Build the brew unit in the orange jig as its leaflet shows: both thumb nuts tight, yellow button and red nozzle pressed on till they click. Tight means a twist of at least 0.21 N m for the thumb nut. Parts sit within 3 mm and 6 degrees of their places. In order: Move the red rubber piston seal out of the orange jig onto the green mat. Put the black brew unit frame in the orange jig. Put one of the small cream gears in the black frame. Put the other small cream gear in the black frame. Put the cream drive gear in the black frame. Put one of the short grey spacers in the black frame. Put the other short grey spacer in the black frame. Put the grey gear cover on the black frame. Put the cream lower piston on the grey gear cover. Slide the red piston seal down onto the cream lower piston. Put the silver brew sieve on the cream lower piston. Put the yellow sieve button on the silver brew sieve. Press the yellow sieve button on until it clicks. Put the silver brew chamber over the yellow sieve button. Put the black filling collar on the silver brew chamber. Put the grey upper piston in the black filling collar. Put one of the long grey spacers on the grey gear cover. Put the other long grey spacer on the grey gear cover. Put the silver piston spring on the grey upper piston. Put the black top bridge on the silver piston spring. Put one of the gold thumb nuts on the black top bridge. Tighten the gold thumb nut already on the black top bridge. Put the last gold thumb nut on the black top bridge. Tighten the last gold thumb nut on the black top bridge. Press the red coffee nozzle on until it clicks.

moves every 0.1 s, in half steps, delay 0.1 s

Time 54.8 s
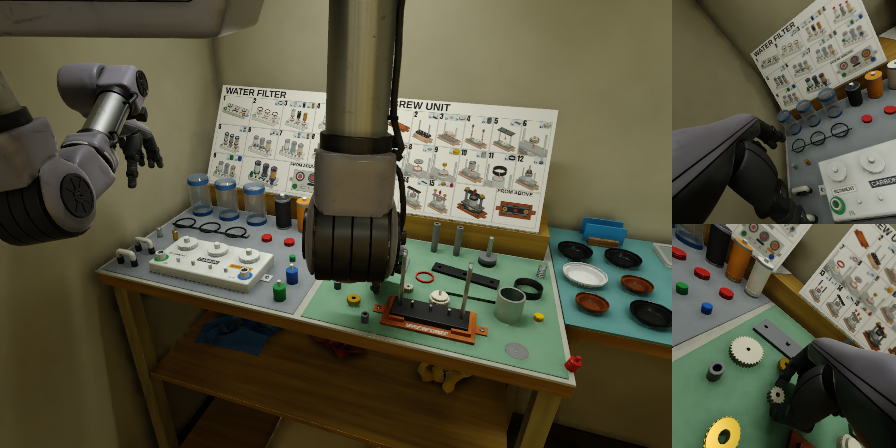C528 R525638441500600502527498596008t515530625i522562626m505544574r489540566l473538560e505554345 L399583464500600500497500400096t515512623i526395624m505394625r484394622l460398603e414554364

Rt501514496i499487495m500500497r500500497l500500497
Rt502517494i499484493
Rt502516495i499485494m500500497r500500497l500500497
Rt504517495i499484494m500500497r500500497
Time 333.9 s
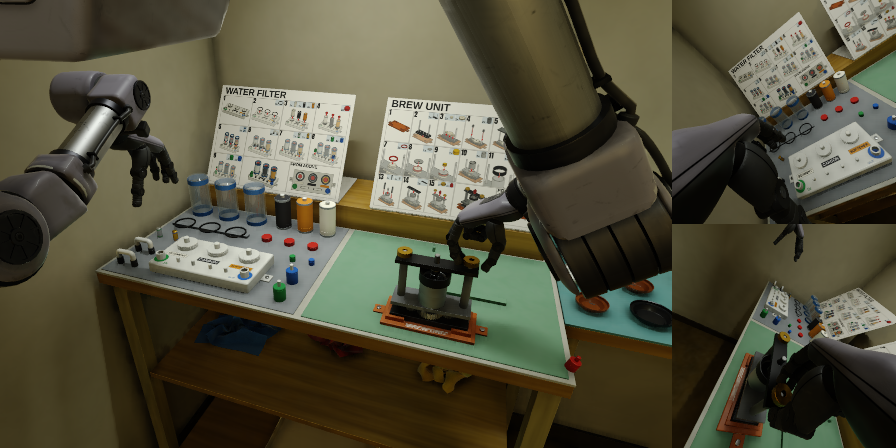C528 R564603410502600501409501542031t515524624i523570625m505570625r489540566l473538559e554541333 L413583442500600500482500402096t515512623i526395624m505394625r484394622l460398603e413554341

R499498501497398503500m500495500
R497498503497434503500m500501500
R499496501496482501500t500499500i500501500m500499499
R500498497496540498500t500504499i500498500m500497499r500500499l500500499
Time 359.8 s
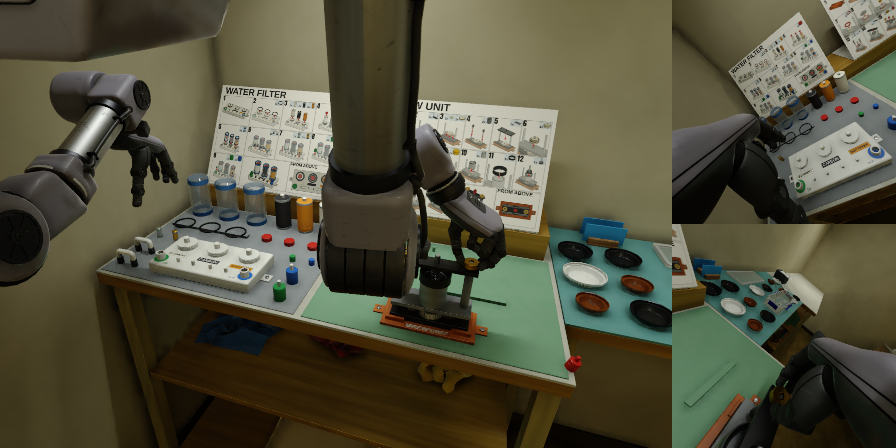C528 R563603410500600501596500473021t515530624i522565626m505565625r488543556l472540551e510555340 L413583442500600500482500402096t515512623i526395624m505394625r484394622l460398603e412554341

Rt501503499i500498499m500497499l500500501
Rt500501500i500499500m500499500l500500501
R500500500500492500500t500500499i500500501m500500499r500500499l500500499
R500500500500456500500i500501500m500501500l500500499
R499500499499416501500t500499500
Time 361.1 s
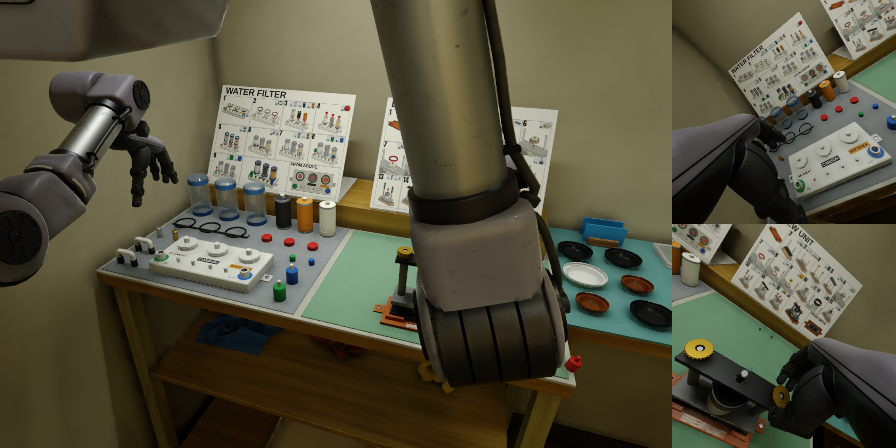C528 R563603410501600499523501597030t515525624i523570625m505570626r489541561l473538555e537548309 L413583442500600500482500402096t515512623i526395624m505394625r484394622l460398603e412554341

R503498500500394503500
R503498500500396503500r500500502
R501498501500394503500
R503498500500396503500
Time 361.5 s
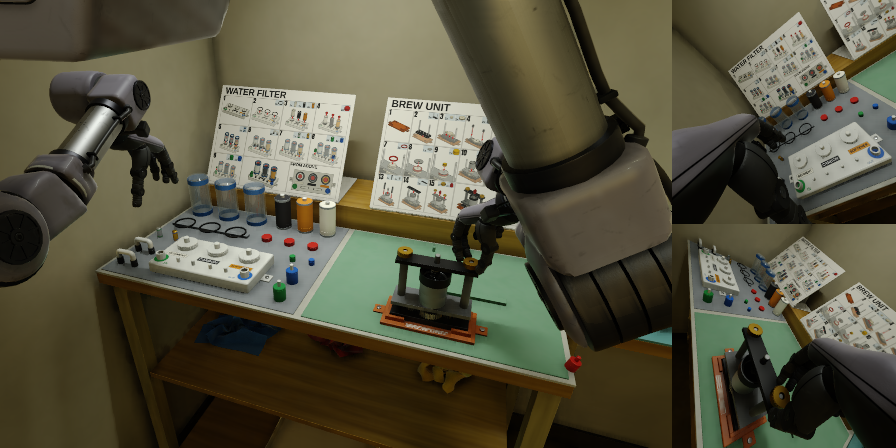C528 R563603410502600499447501585031t515524624i523570625m505570626r489540566l473537559e554541317 L413583442500600500482500402096t515512623i526395624m505394625r484394622l460398603e412554341

R501496501500392503500
R501496501500394503500t500501501i500498500m500498500
R501498501497394503500t500504501i499495500m500495500
R500498500496400501500t500505500i499495500m500495500
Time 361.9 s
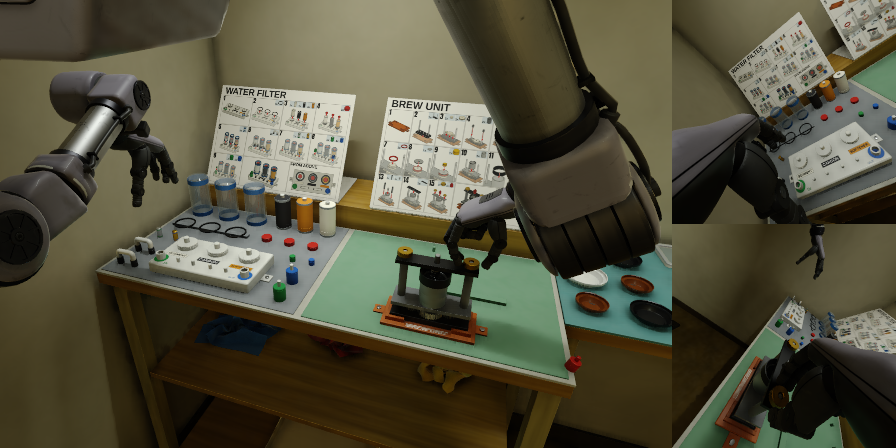C528 R563603410501600501402501521029t515524625i522569625m505568626r489540566l473537559e552541340 L413583442500600500482500402096t515512623i526395624m505394625r484394622l460398603e413554341

R499496501497438500500t500503499i500499499m500498499
R499498499497484500500t501506498i500498499m500498498r500500499l500500499
R500500497497538500500t501510497i500496499m500497498r500500497l500500497
R499502499497584500500t501512497i500495499m500495498
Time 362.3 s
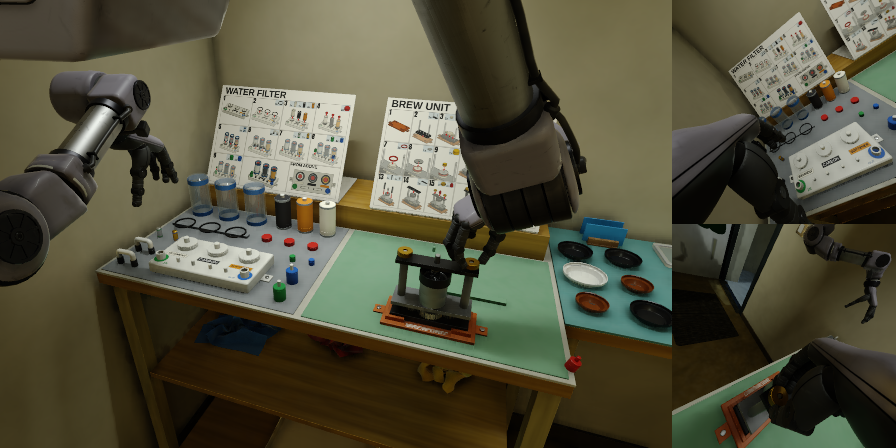C528 R563603410500600501401500489022t515528624i522566625m505565624r489540565l473537558e550541345 L413583442500600500482500402096t515512623i526395624m505394625r484394622l460398603e412554341

R500500497500602500500i500494499r500500497l500500498
R499500499501604501500t502512497i499493498m500494498r500500497l500500498
R497500497501606501500l500500498
R497500500503606500500m500494499r500500497l500500498
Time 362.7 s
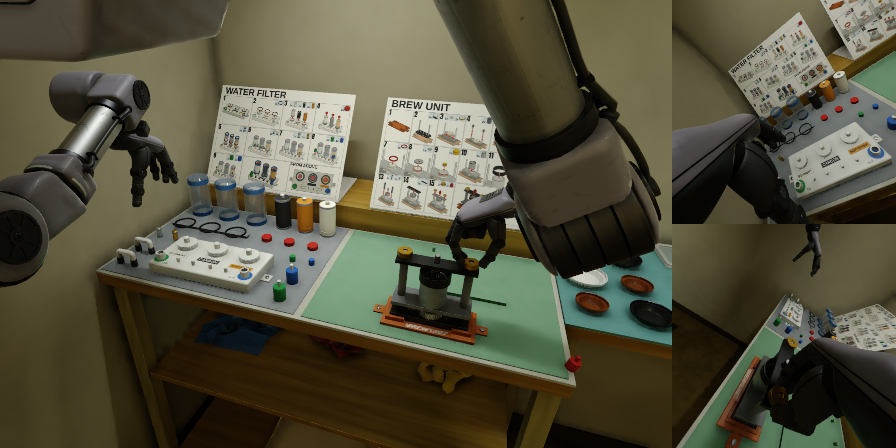C528 R563603410501600499420501559021t514529624i522565625m505564624r489540561l473537555e555540322 L413583442500600500482500402096t515512623i526395624m505394625r484394622l460398603e412554341

R497500500503608500500m500495499l500501498
R497500500503608500500r500501497l500501498
R496500501503604500500
R496500501501606499500
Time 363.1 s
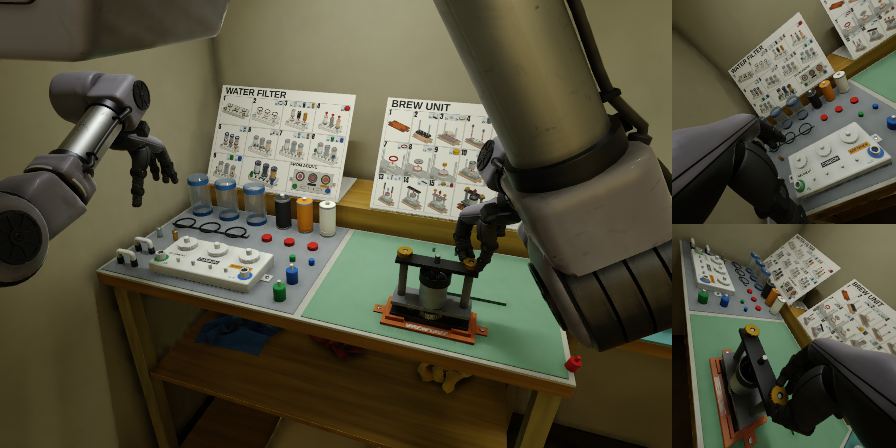C528 R563603410500600499496501600021t514529624i522565625m505564625r488541557l473538552e544545309 L413583442500600500482500402096t515512623i526395624m505394625r484394622l460398603e412554341

R497500503501606499500r500501499l500501499
R499500501501606499500
R499502501500608497500
R499500501500600497500t504512497i500495499m500494498r500501499l500501499
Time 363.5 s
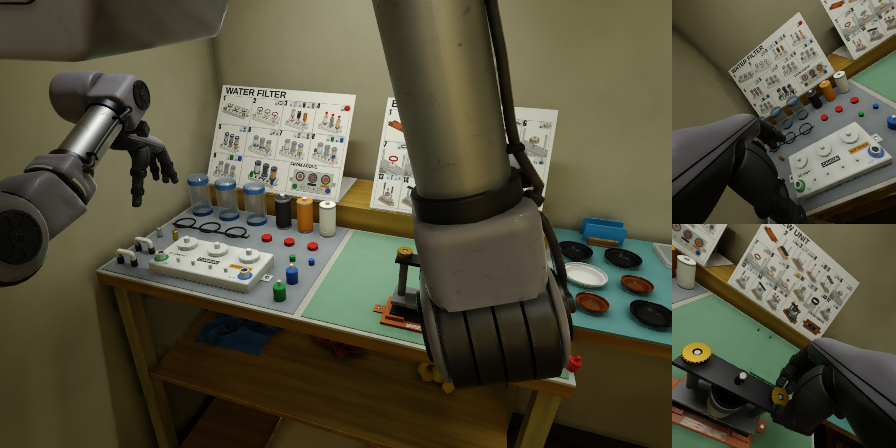C528 R563603410499600500561501579020t513529624i522564625m505565625r488542557l472539552e521554314 L413583442500600500482500402096t515512623i526395624m505394625r484394622l460398603e412554341

R499500501500562497500
R500500500499522499500
hold
R501500499499502499500t505511497i500497499
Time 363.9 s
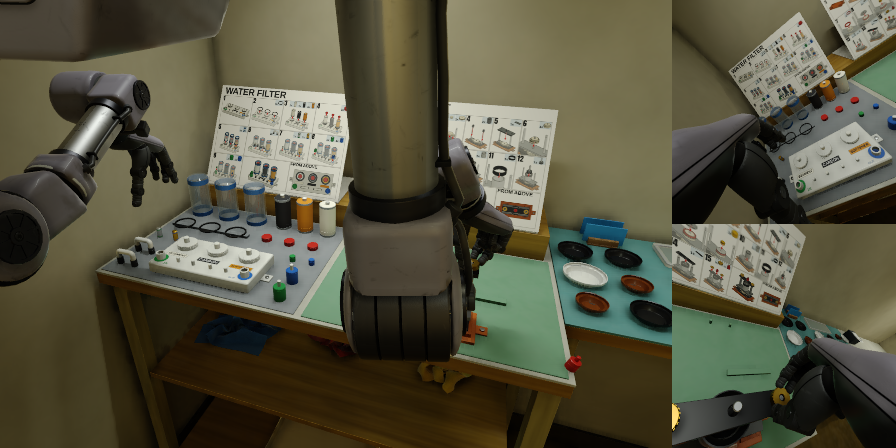C528 R562603410500600501585500552020t513529624i522563625m505566625r488543556l472540551e515555320 L413583442500600500482500402096t515512623i526395624m505394625r484394622l460398603e412554341

Rt505510497
Rt505510498
Rt503507498i500498499m500495498
Rt501503500i500499500m500498500
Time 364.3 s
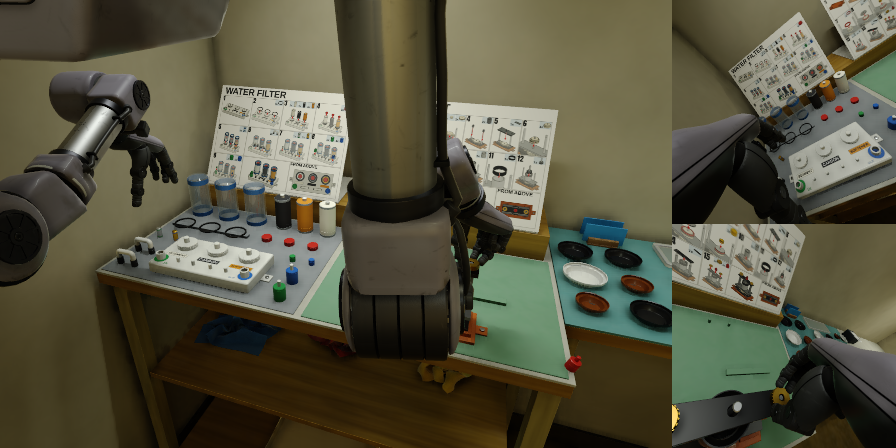C528 R562603410500600500586500552021t514529624i522564625m505565625r488543556l472540551e515555320 L413583442500600500482500402096t515512623i526395624m505394625r484394622l460398603e412554341

R500502500500494500500t499500500i500500501m500501500
R501502499500458500500i500501500
R500502497499420501500t500500499m500501500
R503500497500404500500t500499500m500501500
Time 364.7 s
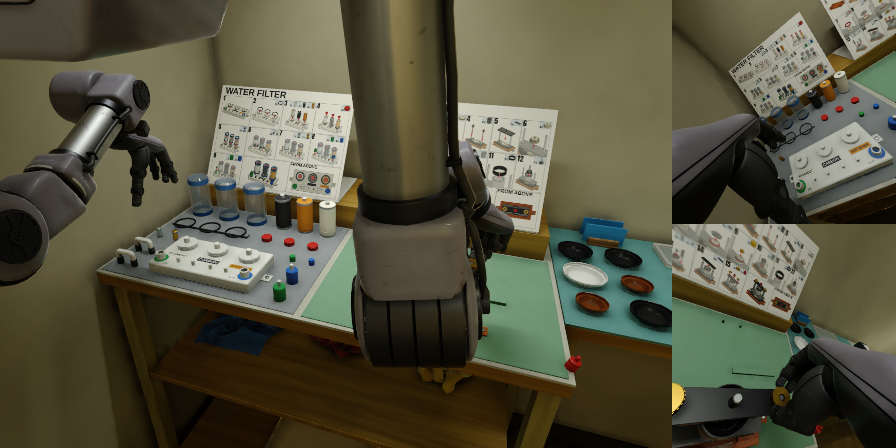C528 R562603410500600499566501575023t514528624i522566625m505567625r488543556l472540551e522554314 L413583442500600500482500402096t515512623i526395624m505394625r484394622l460398603e412554341

R501500501501400501500t500497500i500502500m500503500
R500500500501396501500
R501498499501398501500
R501498499500396503500t501499500i500502500r500498504l500498504
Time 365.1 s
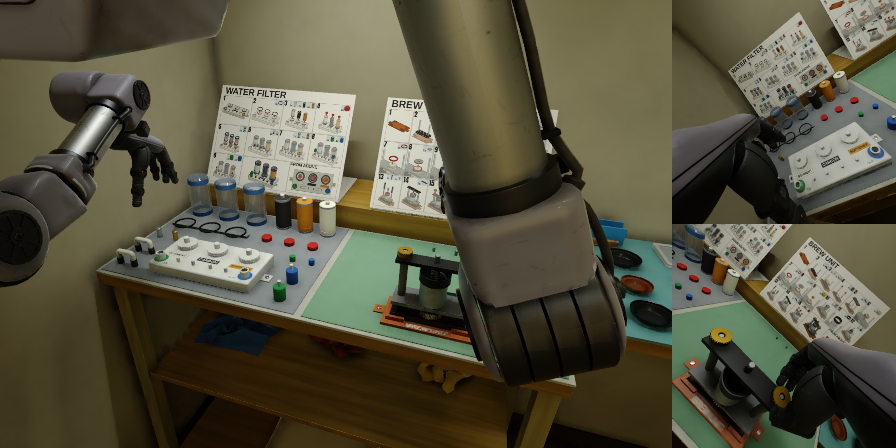C528 R563604410501600499497501600028t514525624i522568625m505569625r488543556l472540551e542546309 L413583442500600500482500402096t515512623i526395624m505394625r484394622l460398603e412554341

R503498500500396503500r500499505l500499504
R503498503500398503500t501499500r500500506l500499505
R501498501501406504500i500501500r500499506l500499505
R500496503501440504500
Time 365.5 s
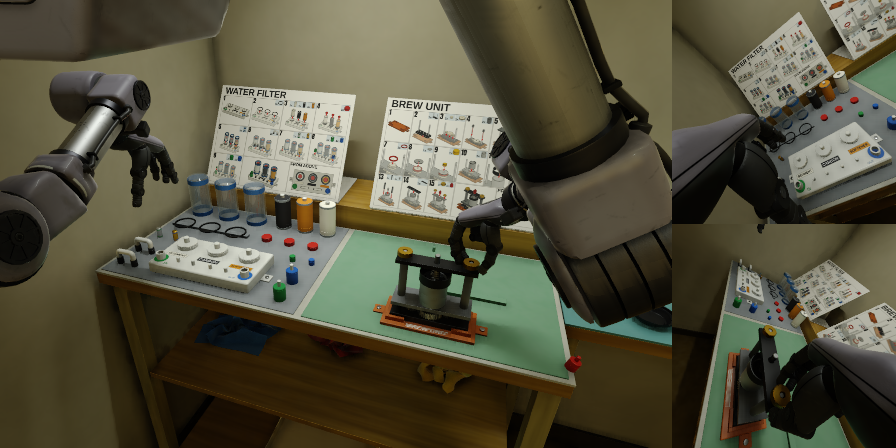C528 R563604410501600500429501571030t515524624i522569625m505570625r489541563l473538557e554540320 L413583442500600500482500402096t515512623i526395624m505394625r484394622l460398603e413554341

Rr500499503
Rl500500501
hold
hold
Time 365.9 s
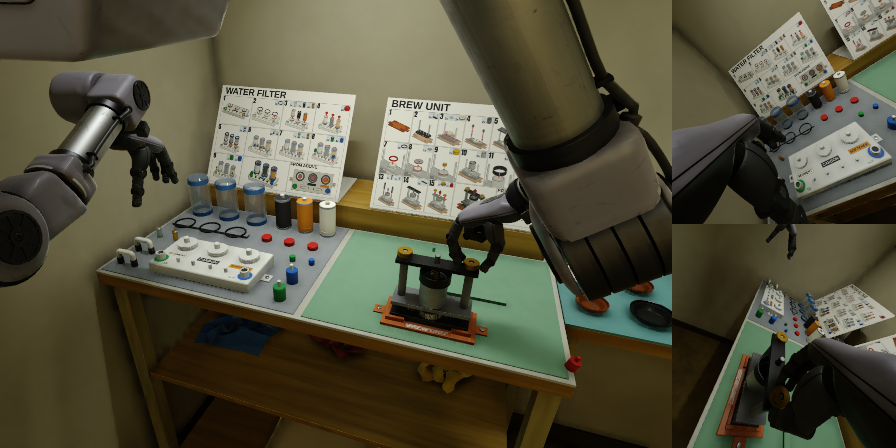C528 R563603410500600500423500563031t515524624i523570625m505570625r489540566l473538559e555540323 L413583442500600500482500402096t515512623i526395624m505394625r484394622l460398603e412554341

hold
R500502500
hold
R500502500
Rt500501500m500498500
Rt500504500i500496500m500495500
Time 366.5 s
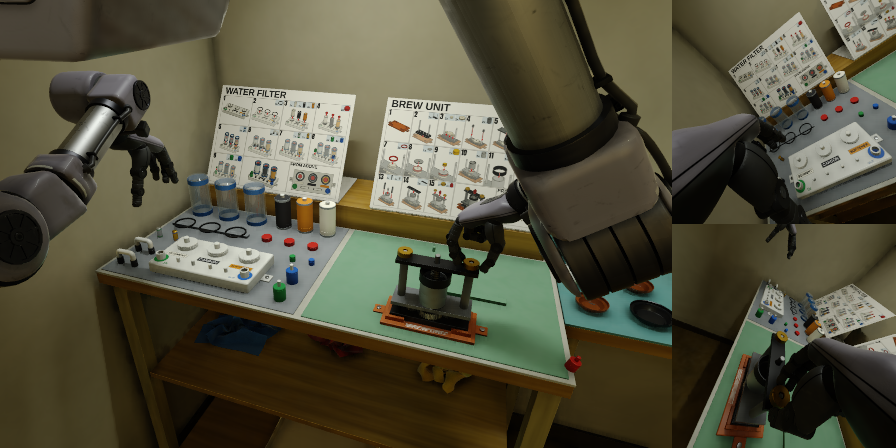C528 R563604410500600500423500564029t515525624i523570625m505569625r489540566l473538559e555540323 L413583442500600500482500402096t515512623i526395624m505394625r484394622l460398603e412554341

Rm500495500
Ri500496500m500495500
Rt500498500i500496500m500495500
Ri500496500m500500499
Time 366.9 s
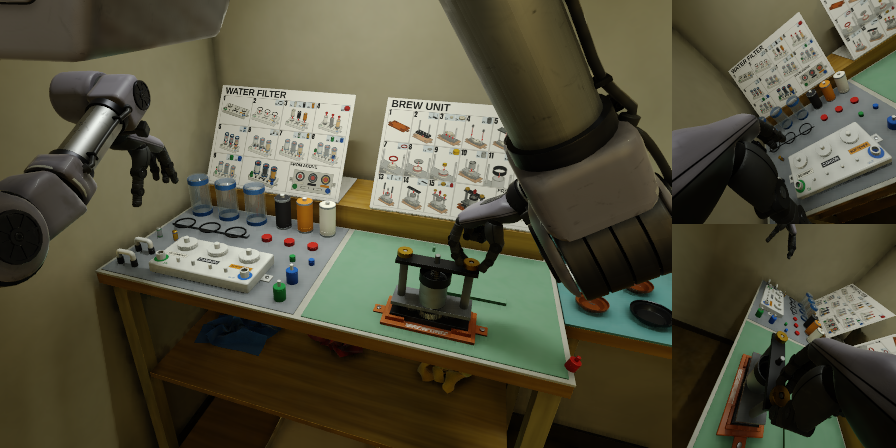C528 R563604410500600500423500564023t515526624i522565625m505564626r489540566l473538559e555540323 L413583442500600500482500402096t515512623i526395624m505394625r484394622l460398603e412554341

Rt501506499i500498500m500497499
Rt502521494i499492497m500490495r500500498l500500498
Rt503528490i499488495m500486494r500500497
Rt502526491r500500497l500500497
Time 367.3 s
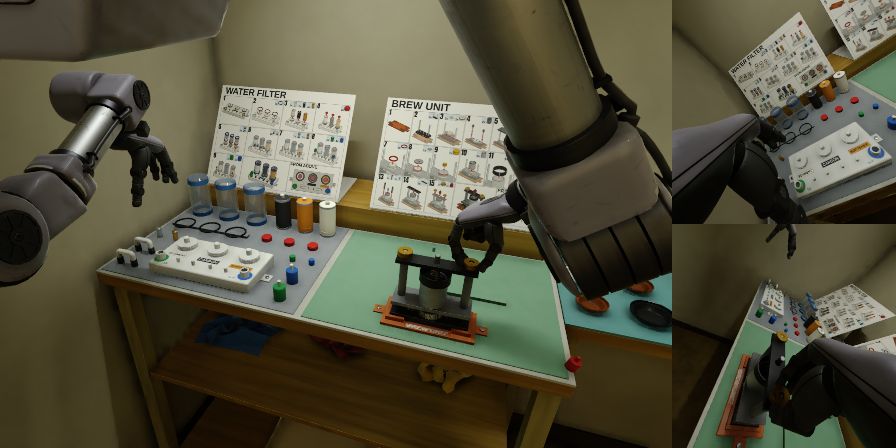C528 R563604410500600500423500564019t515529623i522563625m505563625r489540563l473538557e555540323 L413583442500600500482500402096t515512623i526395624m505394625r484394622l460398603e412554341

R500498500500502500500i499488496m500486494r500500497
R500498500500516500500r500500497l500500498
R500500500500532500500r500500497l500500498
R500500500501540499500r500501497l500500498
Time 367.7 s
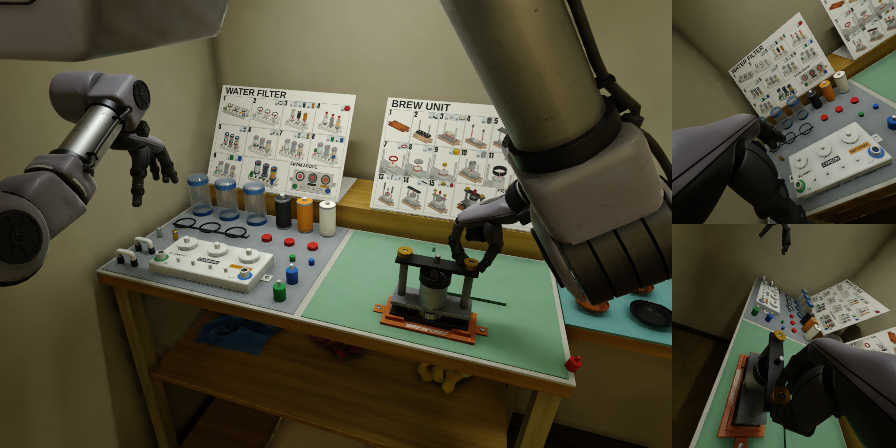C528 R563604410500600500431500572019t513529624i522563624m505563625r489540560l473538555e554540320 L413583442500600500482500402096t515512623i526395624m505394625r484394622l460398603e412554341

R501498501501542499500t505527490i499488496m500485493r500501497l500501498
R501498501500542500500t507530488i499486495m500483492l500501498
R501498501500540500500t509534486i499484495m500481491r500501498l500501498
R501498499501524499500t510535484i499484494m500480490
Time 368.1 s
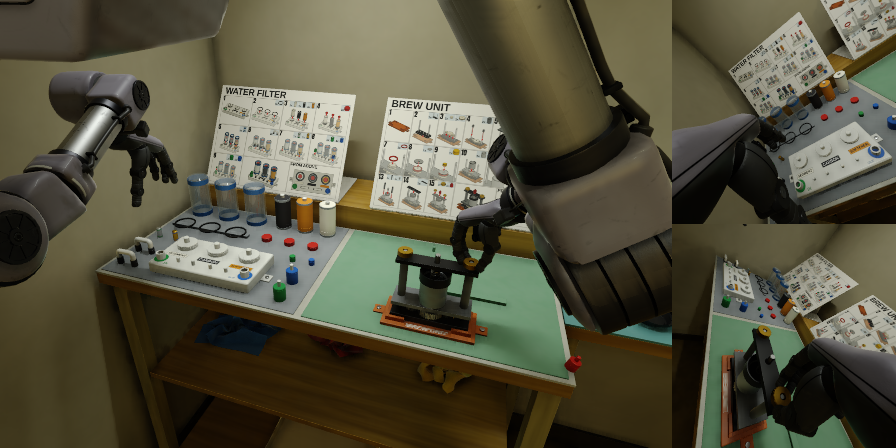C528 R563604410500600500456500590018t511529623i522562625m505563625r488542557l473539552e552542313 L413583442500600500482500402096t515512623i526395624m505394625r484394622l460398603e412554341

Rr500501499l500501499
hold
hold
R501500501500514500500
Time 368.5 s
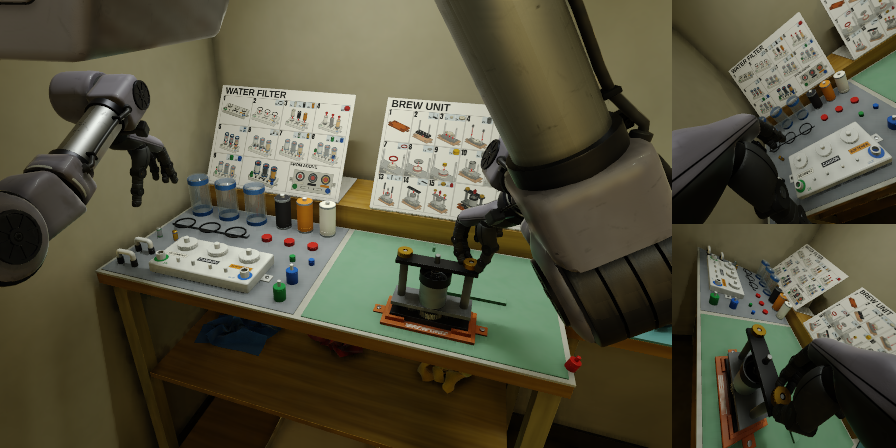C528 R563604410500600500459500591018t511530623i522563625m505563625r488543556l472540551e551542312 L413583442500600500482500402096t515512623i526395624m505394625r484394622l460398603e412554341

R501498501500528500500
R500498500500534500500t511535484i499483493
R500500500500532500500
R501498501500520500500
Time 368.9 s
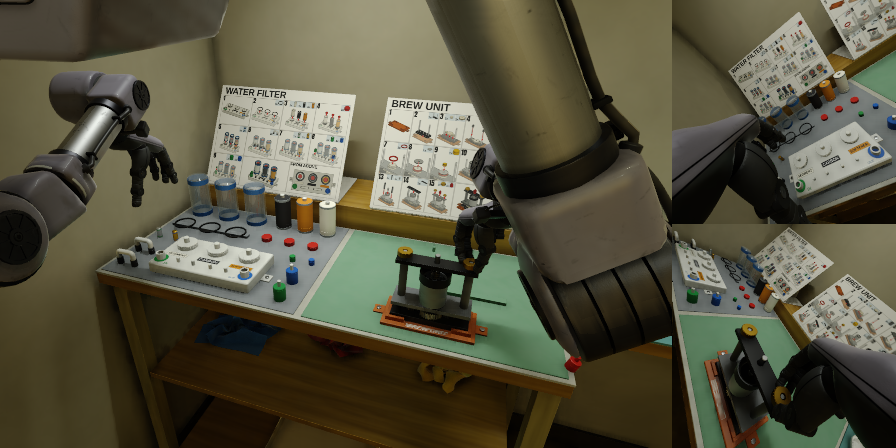C528 R562604410500600500480500598018t512530623i522562624m505563625r488543556l472540551e547544310 L413583442500600500482500402096t515512623i526395624m505394625r484394622l460398603e412554341

hold
hold
R503498500500514500500t512535484i499484494
R503498500500528500500
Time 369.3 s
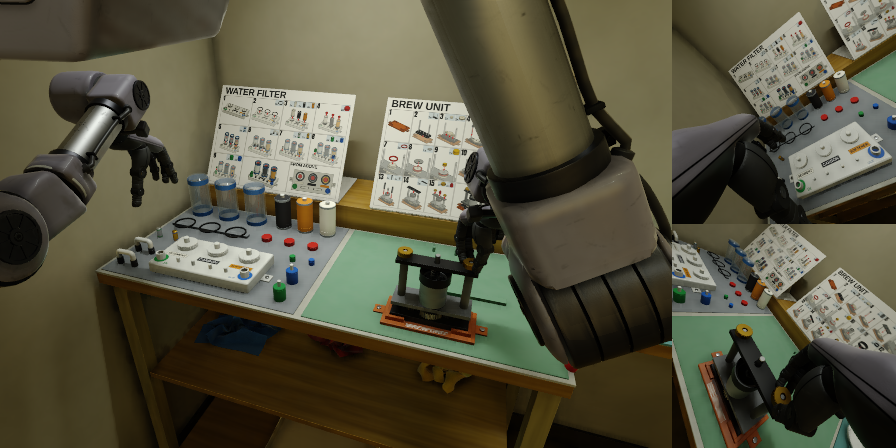C528 R562604410499600500486500599018t512530623i522562624m505563625r488543556l472540551e545544309 L413583442500600500482500402096t515512623i526395624m505394625r484394622l460398603e412554341

R501500501499534499500
R501500501500532497500
R501498499501520499500
R501498499
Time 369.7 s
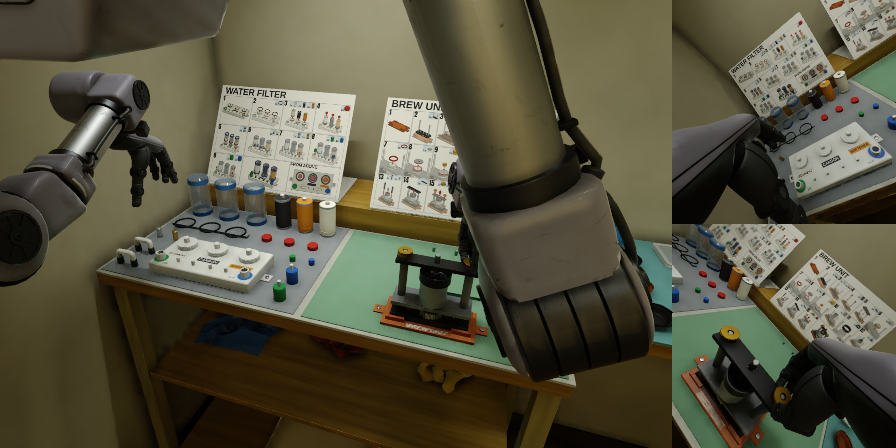C528 R562604410500600500506500600018t514530624i522562625m505563625r488543556l472540551e540547308 L413583442500600500482500402096t515512623i526395624m505394625r484394622l460398603e412554341

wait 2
Rt508527490i499488496m500484493
R503500500t503510498i500496499m500494498
R503500500500496500500t500499500i500501500m500501500
R503500500500492500500
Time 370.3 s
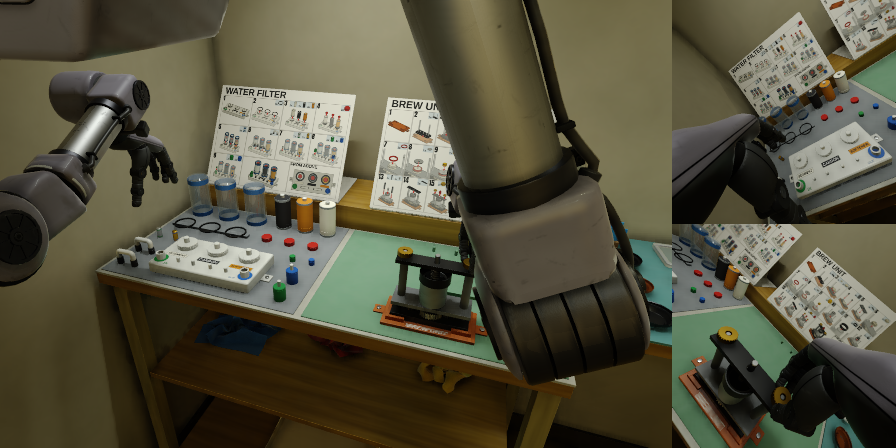C528 R562604410500600500505499600021t513528624i522563625m505564625r488543556l472540551e540547308 L413583442500600500482500402096t515512623i526395624m505394625r484394622l460398603e412554341

R501500499500494500500
Rt500500499i500500499m500501500
Rt500498500i500502500m500503500
Rt502506499i500499500m500497499r500497510l501498508
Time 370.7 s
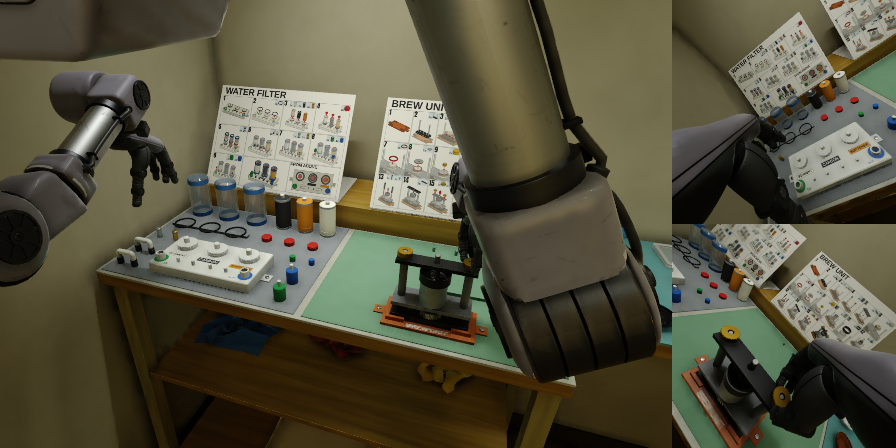C528 R563604410500600501502499600025t514526624i522566625m505566625r488543556l472540551e541546308 L413583442500600500482500402096t515512623i526395624m505394625r484394622l460398603e412554341

Rt503521495i499491498m500489496r500498508l501498506
Rt505534487i499484495m500483493r500500503l500500502
Rt505536484i498481493m500482492r500500497l500500498
Rr500500497l500500498
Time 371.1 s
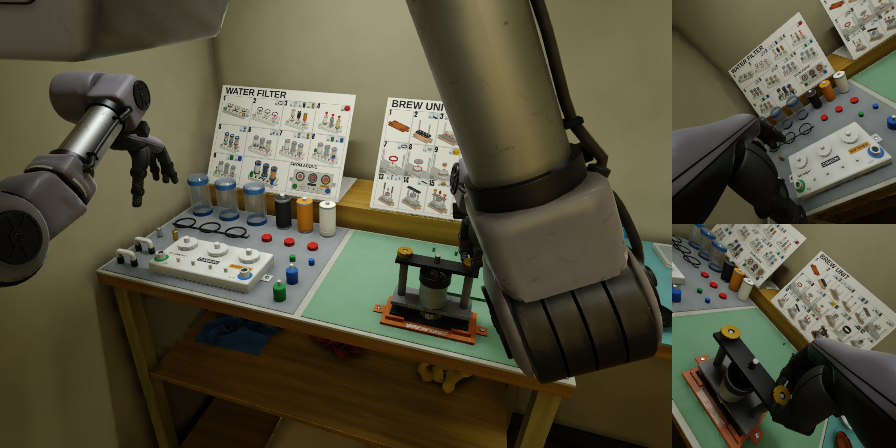C528 R563604410500600500502500600018t514530624i522564625m505563625r489541562l473538556e541546308 L413583442500600500482500402096t515512623i526395624m505394625r484394622l460398603e412554341

R500500503500508500500t505535484r500500497l500500498
R500500503500518500500r500501497l500501498
R499500501500522500500l500501498
R500500500500522500500t506532486i499483494m500484493r500501498l500501498
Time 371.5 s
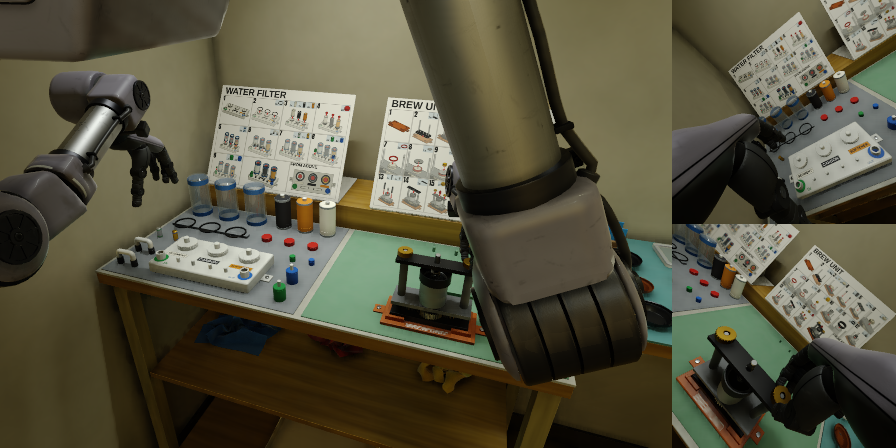C528 R563604410500600500513500599018t512531624i522564625m505563625r488541558l473539553e538548308 L413583442500600500482500402096t515512623i526395624m505394625r484394622l460398603e412554341

R500500500500522500500t507534485m500483492r500501498l500501498
R500500500500522500500t508535484i499482494
R501500501500522500500t509535484m500482492r500501499l500501499
R501500501499520499500t511535484
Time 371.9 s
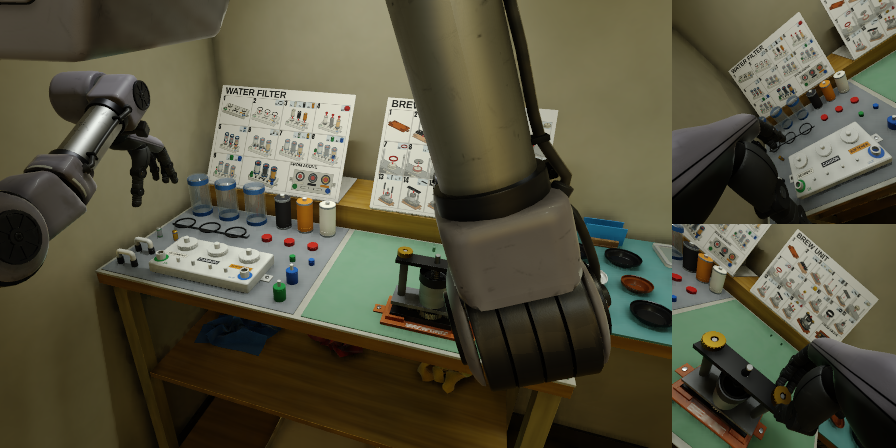C528 R562604410500600500529500596017t510531623i522563625m505563625r488542556l472540551e533550309 L413583442500600500482500402096t515512623i526395624m505394625r484394622l460398603e412554341

R501500501499522499500
R500500500500522500500
R500500500500522500500t513536483
R500500500500522500500
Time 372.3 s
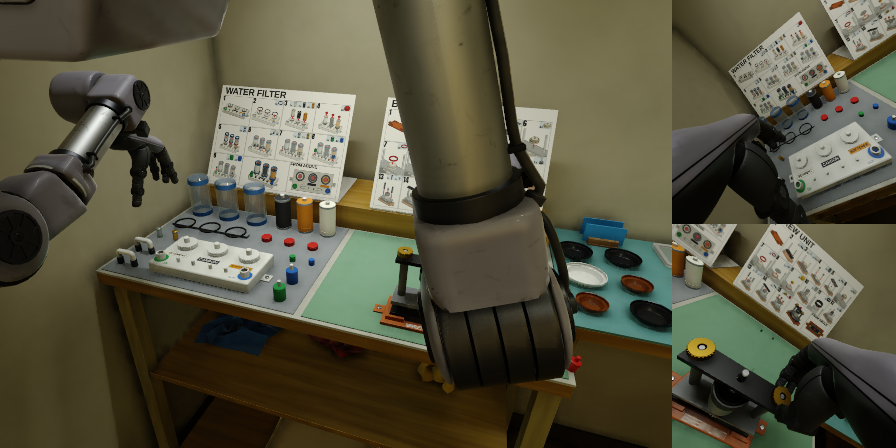C528 R562604410500600500543500590017t509531623i522562625m505563625r488543556l472540551e529551310 L413583442500600500482500402096t515512623i526395624m505394625r484394622l460398603e412554341

hold
hold
Rt516536483m500482491
hold
